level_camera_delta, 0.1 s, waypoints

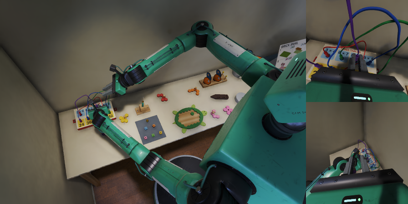R -197 771 535, -79 61 -8, -10 0 99, 22. L -293 1012 584, -33 59 74, 91 0 40, 10. Base. Camera 1108, 5 85 53, 100 -6 0

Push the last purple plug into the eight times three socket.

R501500501500499500500 L496512509500500500490 B500500500
